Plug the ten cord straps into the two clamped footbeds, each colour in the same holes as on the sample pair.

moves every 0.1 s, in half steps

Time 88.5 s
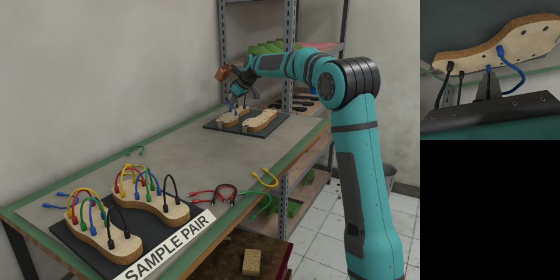C523 R518607588453582534442501418004

hold
R493528504497500500500
R496516502499500501500
R497510500500500503500
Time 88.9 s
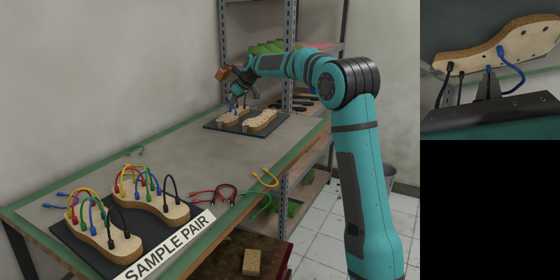C523 R518607588453582534442501418004

hold
hold
hold
R499502499
R500494497
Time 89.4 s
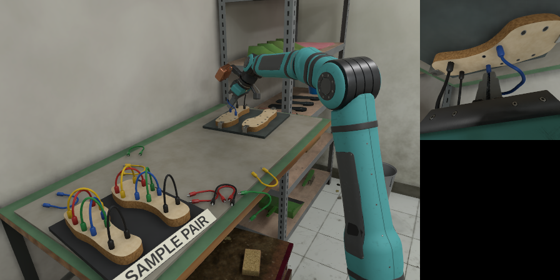C523 R518607588453581534442500418004

hold
hold
R500494497
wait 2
R500494497501500501518
hold
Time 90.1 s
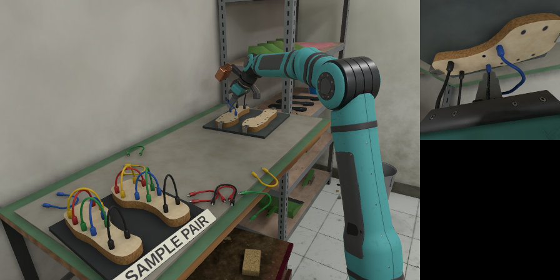C523 R518607588453581534442500418010

hold
hold
R504492496
R508484491
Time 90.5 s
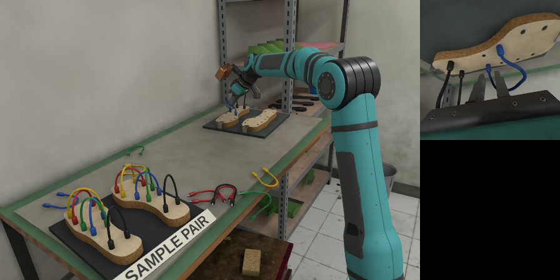C523 R518606587452581534442500418022

R517470485
R525456480
R530448468499504499500
R531446453498510496500
